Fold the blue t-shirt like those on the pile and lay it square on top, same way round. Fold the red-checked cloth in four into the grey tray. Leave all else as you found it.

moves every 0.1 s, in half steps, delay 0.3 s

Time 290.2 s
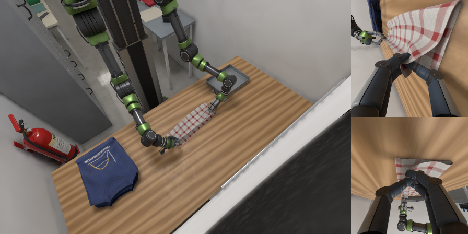C558 R479752355537582544420504560000t500501642i512504647m488501648e404685416 L542752414435550443538587533000t500499641i512494648m488496647e506686492

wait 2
R497492505 L497492505
R495486507501500498500 L494488508
R491480509 L490484510
R490476510501498498500 L488480513499500502500
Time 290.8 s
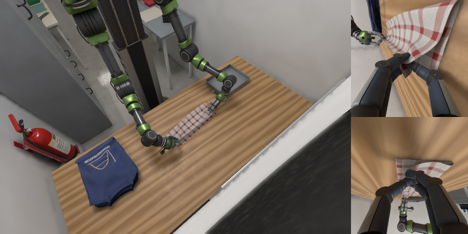C558 R479752355537582543420504560000t500501642i512504647m488501648e404685416 L542752414435550444538586533000t500499641i512494648m488496647e507686492

R487476511501498498500 L487480515499502502500
R486474512502498497500 L487478515
R484474516502498497500 L486478517499502502500
R483474517 L482478519
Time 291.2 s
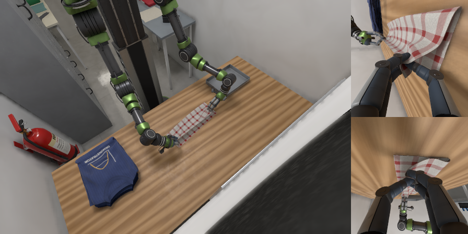C558 R478749356538581544420505560000t500501642i512504647m488501648e403686417 L541750415435550443538586533000t500499641i512494648m488496647e505687494

R483474520502496497500 L480478520498502503500
R482474522 L479480522
R478474524502498497500 L477482525
R473476527502498494500 L475482529499500502500
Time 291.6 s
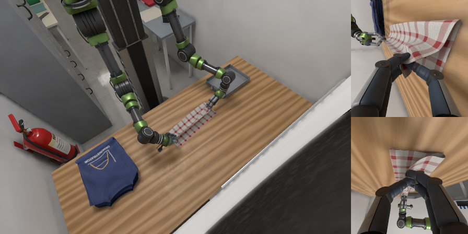C558 R475745359538580545419505559000t500501642i512504647m488501648e401688420 L539747418434550444538587532000t500499641i512494648m488496647e502689496

R470478532502498494500 L470484532
R470478532502498494500 L468484534499500502500
R473482530503498495500 L472486532
R480488520503498495500 L480490525499500502500
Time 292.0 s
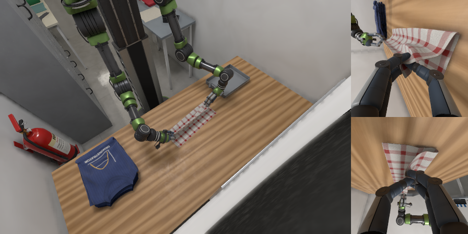C558 R472741363540579547419507558000t500501642i512504647m488501648e399690424 L535744422433548444537588531000t500499641i512494648m488496647e498691500

R493498510501500498500 L492496511500500500500
R503506495 L500504500502500497500
R513518485499500504500 L510512490505500493500
R520524480499500504500 L516518482509498491500
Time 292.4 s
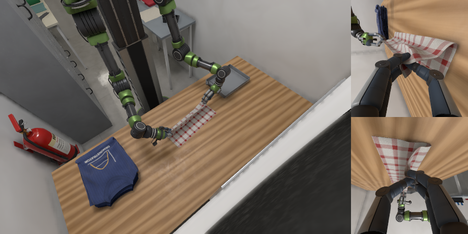C558 R468739367542577548418508557000t500501642i512504647m488501648e395692429 L531742427433548443536588531000t500499641i512494648m488496647e493693504

R523530475497502505500 L521524478509498491500
R525532476497502505500 L522526476509498491500
R521530478497502505500 L522526476507498490500
R518530481497502505500 L520526480507498490500
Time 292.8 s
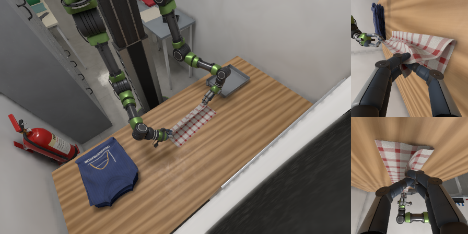C558 R470742364540578548418507557000t500501642i512504647m488501648e397691427 L533744425434551445539586534000t500499641i512494648m488496647e494692503

R514528483 L516524484507500490500
R512528487498502503500 L512524487507500490500
R510526490498502503500 L511522488507500490500
R509524491498502503500 L510520490507498490500
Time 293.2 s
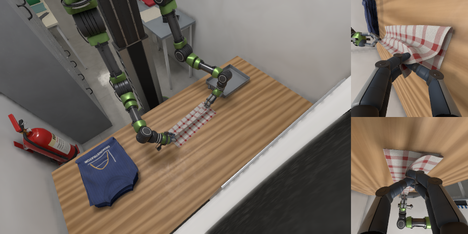C558 R474747361539580546419506558000t500501642i512504647m488501648e400689422 L537749421438557446543582537000t500499641i512494648m488496647e497691499

R509524491498504503500 L509520491507498490500
R509522491498504503500 L506520495509500491500
R506520495 L505518493506500492500
R503518495 L503514495505500493500
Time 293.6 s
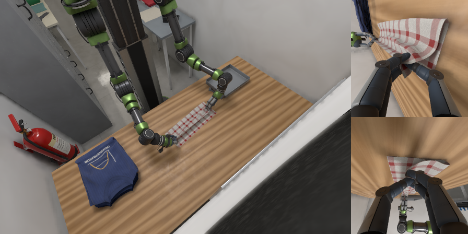C558 R476752359538581545419505559000t500501642i512504647m488501648e402687419 L539753419441562449547578541000t500498641i512494648m488496647e499690497

R502512497499502502500 L502508497503500495500
hold
hold
Lt500480487
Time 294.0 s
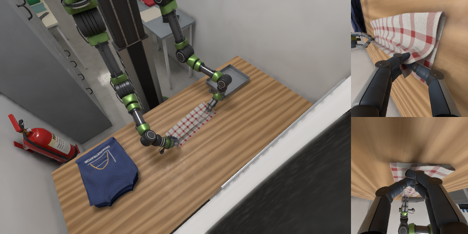C558 R477755357537582544420504560000t500501642i512504647m488501648e403686417 L540756418443566451550575543000t500498641i512494648m488496647e499689495

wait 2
Rt500519488i500479487m500480487 Lt500483489i500523487m500519488
Rt500503497i500494494m500495494 Lt500498498i500508494m500505495
Rt500483503i500512499m500512498 L499496502t500517503i500491498m500489499
R500496500t500478504i500516500m500520500 Lt500523505i500485499m500484500
Rt500471506i500520501m500520500 L499494502t500527507i500484500m500482501
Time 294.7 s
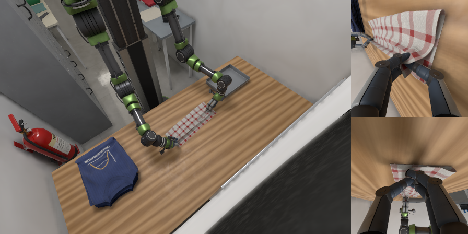C558 R477756357537582544420504560000t500501642i512504647m488502648e404686417 L540756418444567452551574544000t500498641i512494648m488496647e500689495

R501494498i500512500m500515500 L500494503t500515503i500490500m500489500
R501494498t500494501i500505500m500506500 L500492503t500505500i500497500m500496500
R501494496t500501500m500501500 L502492504t500499500
R501494496i500499500 L502492504m500501500
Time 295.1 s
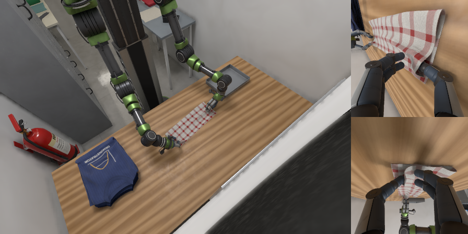C558 R477756357537582544420504560025t500478645i512521647m488519646e404686417 L540756418444567452551574544024t500521646i512480646m488480647e500689495

R500492493m500499500 L503492507
R500490493 L506494509
R500490490 L509494511
R499488487 L512496514
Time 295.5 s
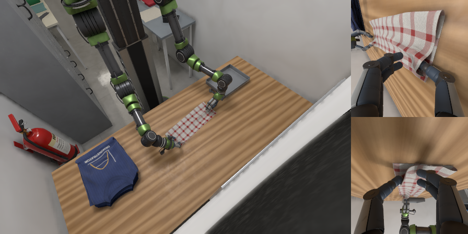C558 R478755356537582544420504560030t500476646i512523647m488523646e404685416 L540755418444567452551574544027t500522646i512479646m488478646e500689495

R499486484 L517496514
R500484483 L522496518
R498482482 L524496522
R497482483 L525496523
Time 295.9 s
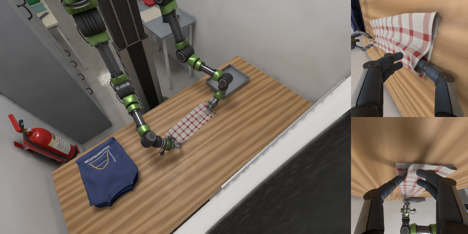C558 R478754354537582544420504560029t500476646i512522647m488522646e405685415 L542754420444567451551574544026t500522646i512479646m488479646e500689495

R494480484 L525498523
R490480486 L524496522
R488476486 L523496523
R487474488 L521490522
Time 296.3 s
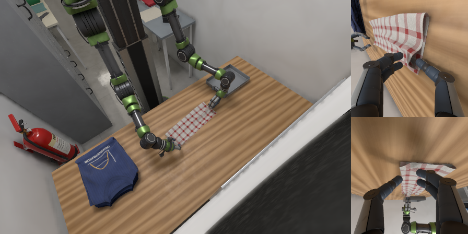C558 R478751351537582544420504560029t500476646i512522647m488522646e405683412 L546754423444567452551574544026t500522646i512479646m488479646e502689496

R481472489 L519486521
R475468490 L519478521
R470464491 L516470522
R465460490 L515462523
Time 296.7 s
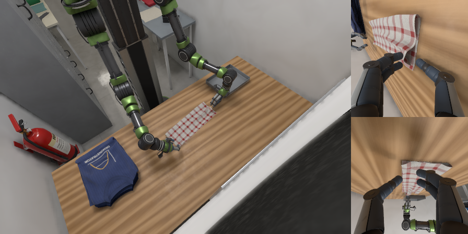C558 R476747348537582544420504560029t500476646i512522647m488522646e405683411 L550753426444567452551574544026t500522646i512479646m488479646e503688496

R463456490 L514456525
R459454493 L513450527
R459454493 L511450525
R469466495 L507464517
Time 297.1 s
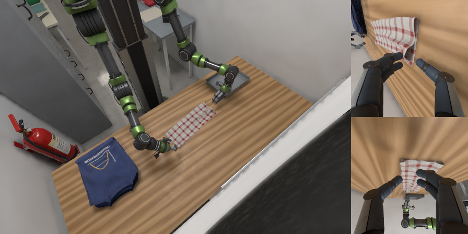C558 R472742346537582543420504560029t500476646i512522647m488522646e403684412 L553749430444567452551574544026t500522646i512479646m488479646e504688497

L503480510
R493492500502498501500
R497496500
hold
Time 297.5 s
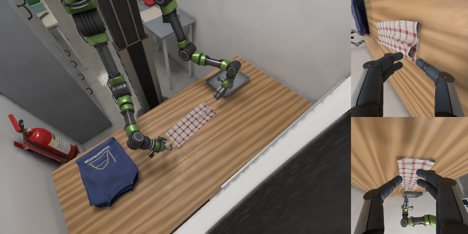C558 R466735345537582544420504560029t500476646i512522647m488522646e400685412 L555742433444567451551574544026t500522646i512479646m488479646e504689499

L499498502
R499498504498498499500t500493500i500507500m500507500 L498498499499496502500t500509499i500492500m500492500
R504500508497496500500 L496496495499490502500
R508502513494494501500 L494496488499484504500t500507500
R510502517494492501500 L492494484499480504500
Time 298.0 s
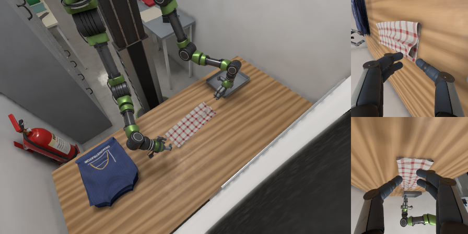C558 R465735345537582544420503560029t500476646i512522647m488522646e400684412 L555741433444567452551574544026t500522646i512479646m488479646e504689499

R512502518493492503500 L490494483499476504500
R513504519493490503500 L490494483499474504500
R514504522493490503500 L488496482500472507500
R515504523493488503500 L488496479500472507500
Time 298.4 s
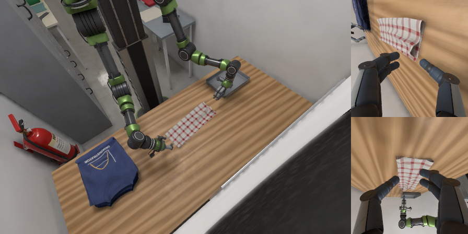C558 R466735346535583543418504557042t500470646i512529647m488529646e400685413 L555741431446566447546575547042t500531645i512471646m488471646e503689499

R515504523492488501500 L488496479499470509500
R515506523492486501500 L486496478499468509500
R514506525492486501500 L485498480500466510500
R516506526490486503500 L484498478500466510500
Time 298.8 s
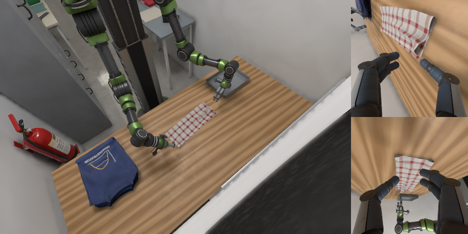C558 R469736350531585542415505553043t500469646i512529647m488529646e401685415 L553740428453564440536577553043t500531646i512471646m488471646e501690500

R516506526490486503500 L484498478502464511500
R517506527490486503500 L482498477502464511500
R518506530490484503500 L480496476502462511500
R516506529489484502500 L480498476502462511500
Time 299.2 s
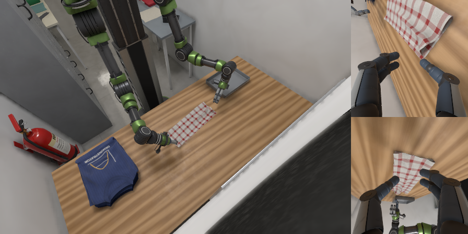C558 R471737353527587540411507545043t500469646i512529647m488529646e402686417 L551740424462562432521578559043t500531646i512471646m488471646e498691502

R517508532489484502500 L480498476503460512500
R515508530489484502500 L480498476502460514500
R517506532489484502500 L479500475504458515500
R517508532489482502500 L477500474504458515500
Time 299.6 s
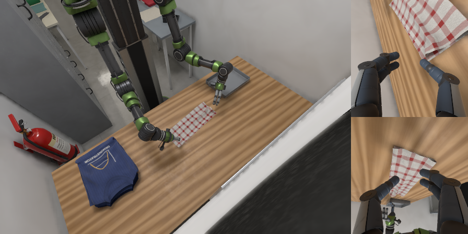C558 R474739358522590537407507537043t500469646i512529647m488529646e404687419 L549740420473561425503578562043t500531646i512471646m488471646e494692503

R517508532489482502500 L477500474506458516500
R518508533489482502500 L476502475506458516500
R517506532489482502500 L476500475507456517500
R517506534487482501500 L477500474507456517500
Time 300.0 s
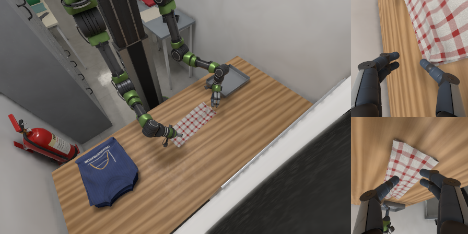C558 R477740362518593533404508528043t500469646i512529647m488529646e404688422 L546740415486561422482576562043t500531646i512471646m488471646e491693504

R516508533487482501500 L475500473507456517500
R517508534487480501500 L475502473509456519500
R516508533489480502500 L474502474509456519500
R516506533489480502500 L474502474510456520500
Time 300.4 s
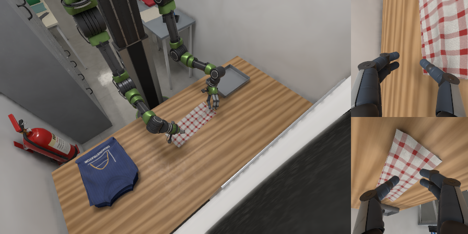C558 R480742367513595529402509517043t500469646i512529647m488529646e405689425 L543740411500563423460571558043t500531646i512471646m488471646e488694504

R516506533489482502500 L474502474510456520500
R514506535487480501500 L474502474512456521500
R514508535488480499500 L474502474512456521500
R514508535488480499500 L474502474512456521500
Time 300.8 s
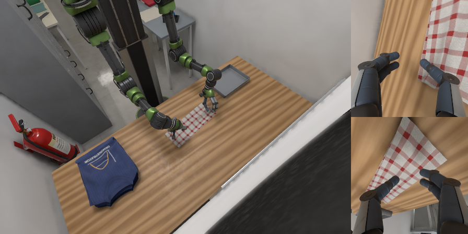C558 R483743372510597523401508506043t500469646i512529647m488529646e405690428 L539741406512568428439563549043t500531646i512471646m488471646e486694504

R513508534488482499500 L473504476514458522500
R513506534487482501500 L473504476514458522500
R513506534487482501500 L475504477515458523500
R513506534487480501500 L473504476516458522500
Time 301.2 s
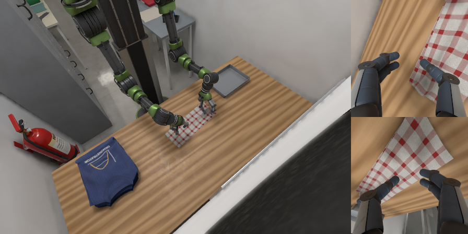C558 R485745378507598518401508494043t500469646i512529647m488529646e405690431 L535741402521575437422552535043t500531646i512471646m488471646e486693501

R513506534490480500500 L475506477516458522500
R511506533490480500500 L475506477516460522500
R511504533488482499500 L475504477516460522500
R511504533488482499500 L474504479518462520500
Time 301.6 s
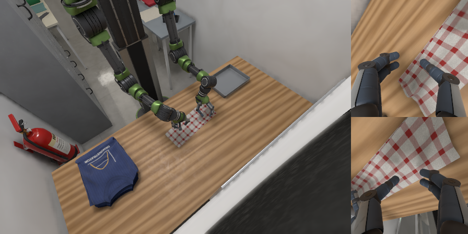C558 R488746383505599511402507483043t500469646i512529647m488529646e405691434 L531743398525582449410539519043t500531646i512471646m488471646e487692497

R510504531488482499500 L475504480518462520500
R510506531490482500500 L475506480518464520500
R508506530491482499500 L477506481518464520500
R509504529491484499500 L477506481519466521500
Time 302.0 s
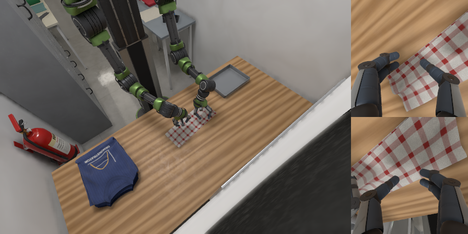C558 R490747388504600505404506472043t500469646i512529647m488529646e405692436 L527744394524590463404526500043t500531646i512471646m488471646e489690491

R509504529491484499500 L477508484519466521500
R509504529491484499500 L477506484519468518500
R506504529491484499500 L479508485519470518500
R506504529491484499500 L479506485517470517500
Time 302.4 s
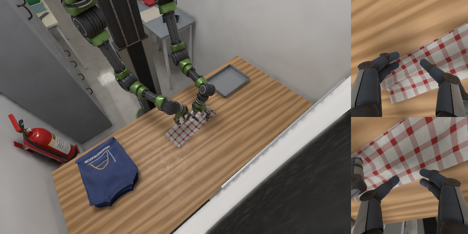C558 R491748393504600500408504462043t500469646i512529647m488529646e404692439 L523745391520595478403516483043t500531646i512471646m488471646e491688484

R506504526491486499500 L480508486517472517500
R507504525491486499500 L479508488517472517500
R505504523491488499500 L481508489517474517500
R504504522493488500500 L480508490517476514500
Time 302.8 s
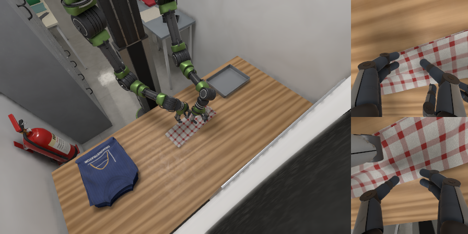C558 R493749397505600495411502454043t500469646i512529647m488529646e403693441 L520747389512599491406509467043t500531646i512471646m488471646e493685478

R504502522493488500500 L481508492515476513500
R503502520494488498500 L481506492515478513500
R503502520494488498500 L483508493515480513500
R504504518494490498500 L485506494513482512500
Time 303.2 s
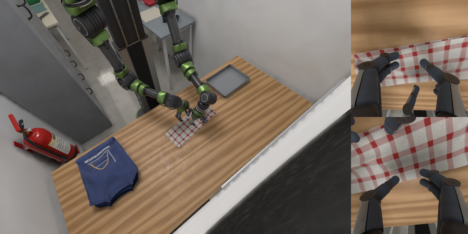C558 R494750400506599491415500447043t500469646i512529647m488529646e402693443 L517749387503600503412504453043t500531646i512471646m488471646e495681472

R504502515496492499500 L487506498511486508500
hold
hold
hold
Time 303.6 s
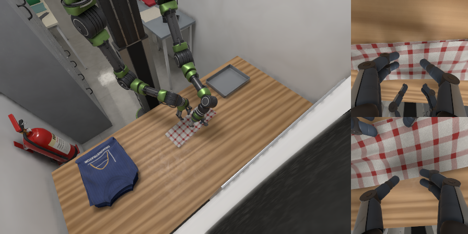C558 R495750403507599488418499442043t500469646i512529647m488529646e401694444 L514750386496599510417502444043t500531646i512471646m488471646e497677467

hold
R499508502 L500506500
R498516499498502499500 L501514498500500503500
R500524497497502498500 L501522498
R501528496 L503526500502502504500
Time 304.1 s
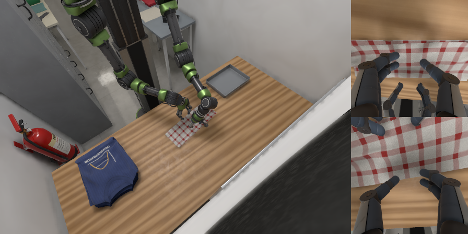C558 R495751404508599487420498440043t500469646i512529647m488529646e401694444 L513751385493599514420502440043t500531646i512471646m488471646e497676466

R501528498497502498500 L503528500
R501524498497502498500 L503524500500502503500
R500516500
hold
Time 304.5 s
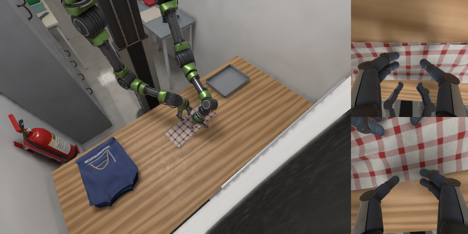C558 R495754404508599486419498441043t500469646i512529647m488529646e401694444 L513754385491599515420502441043t500531646i512471646m488471646e498674463

hold
hold
hold
R499500502 L499500502
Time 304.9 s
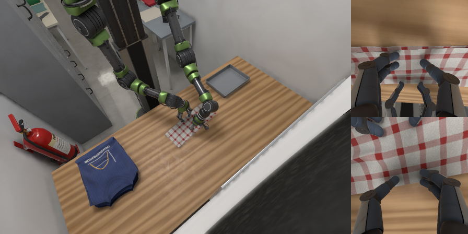C558 R496757403509598484419498442043t500469646i512529647m488529646e401694444 L514757385490598515419501441043t500531646i512471646m488471646e500672461

R499504502 L499504502
R499506502 L499506502
R500508500 L498506503
R500508500 L498506503
R499510502 L499506502
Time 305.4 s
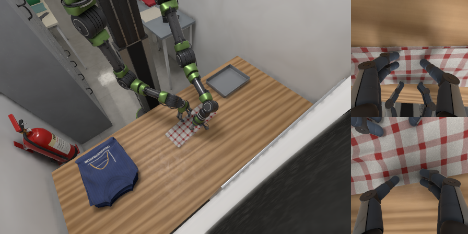C558 R496758403509598484419498442043t500469646i512529647m488529646e401694444 L514758385490598515419501441043t500531646i512471646m488471646e500671460

R499510502 L499506502
R499512502 L499508502i500500501
Rm500500501
hold
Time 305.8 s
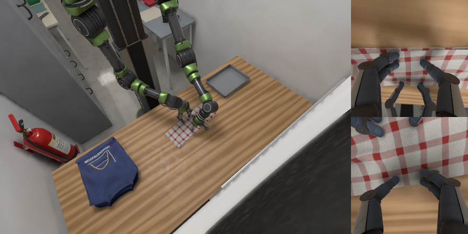C558 R496759403509598484419498442043t500469646i512529647m488529646e401694444 L514759385490598515419501441043t500531646i512471646m488471646e500671460

hold
hold
L498506503502502501500
R499508502500500500500t500499500m500500502 L498506503504502498500
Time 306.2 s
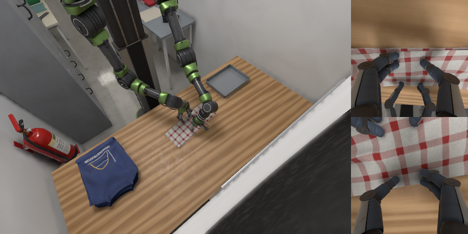C558 R496759403509598484419498442043t500470646i512529647m488530646e402693444 L514759385491598515419501441043t500531646i512471646m488471646e501669459

R499508502499500502500 L498504503503502495500i500499502
R499506502m500499502
hold
hold
hold
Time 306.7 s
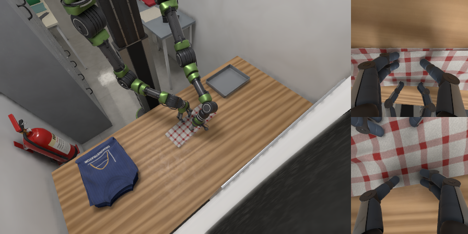C558 R496759403509598484419497442043t500470646i512529647m488530646e402693444 L514759384492598517419503442043t500531646i512471646m488471646e500669458

Rt500504500i500496500m500495501 Lt500495500i500505500m500504500
Rt500505500i500495500m500494500 Li500506500m500505500
Rt500505500i500495500 Lt500495500
Rt500505500i500495500m500499500 L498506503t500495500i500506500m500505500
Rt500505500i500495500 Lt500495500i500506500m500505500
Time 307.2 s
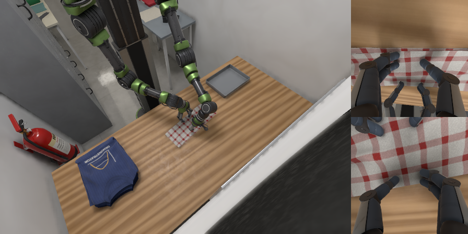C558 R496759403508598483419496442042t500470646i512529647m488529647e402693444 L514759384493598517419505442041t500530646i512471647m488471646e500670458

R496506502t500505500i500495500m500501500 Lt500495500
Rt500505500i500495500 Lt500495500i500506500m500505500
Rt500505500i500495500 L497504505t500495500m500504500
Rt500505500i500495500 Lt500494500i500505500m500505500
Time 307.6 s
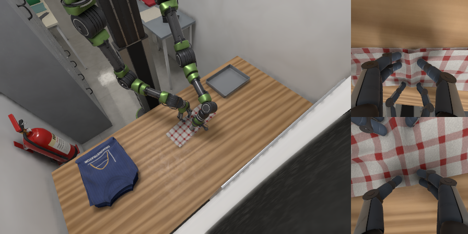C558 R496759403508598483419496442032t500476646i512522647m488527646e402693444 L514759384494598517419505442030t500524646i512476647m488478646e500669458

R496508502t500505500i500495500 Lt500494500i500505500m500505500
Rt500505500i500495500 L497506505t500494500i500505500m500505500
Rt500506500i500495500 Lt500494500i500505500m500505500
Rt500506500i500495500 Lt500494500i500506500m500505500
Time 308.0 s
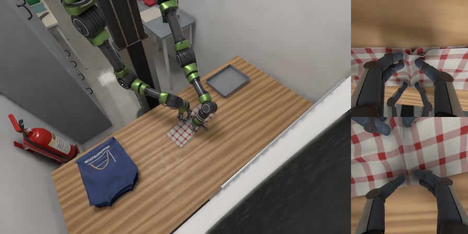C558 R496759403508598483419497441024t500481646i512517647m488528646e402694444 L514759384493598517419505442021t500519646i512479647m488483646e500670458

Rt500506500i500495500 L498506503t500493499m500505500
Rt500506500i500494500 L498504503t500493499i500505500m500505500
Rt500506500i500494500 Lt500493499i500505500m500506500
Rt500506499i500494499 Li500505500m500506500
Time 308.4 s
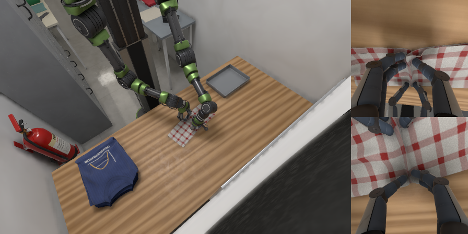C558 R496759403509598483419497442016t500487646i512511647m488528646e402693444 L514759385493598517419504442011t500513646i512483647m488488647e500670458

R494508501t500507499i500492499 L498506503t500499499i500503500m500507499
Rt500507497i500493497m500497500 Lt500493497i500505498m500507497
Rt500517491i500485492m500487497 Lt500481490i500514494m500515492
Rt500527483i500476487m500479494 Lt500472483i500522490m500522488
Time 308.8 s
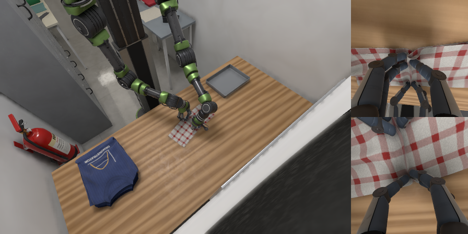C558 R496759403509598483419497442009t500491646i512508648m488528646e402694444 L514759384493598517419504442004t500509646i512485647m488490648e500670458

Rt500528481i500473485m500479493 L498504503t500471481i500523489m500524487
Rm500486495 Lt500472482
R498506503t500526483
Rm500491497
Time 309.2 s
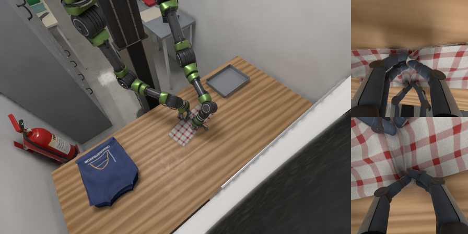C558 R496760403509598483419497442000t500496644i512507647m488517644e402694444 L514759384493598517419504442000t500506645i512488646m488493646e500669458

L498504503
R496508502 L498506503
hold
hold
hold
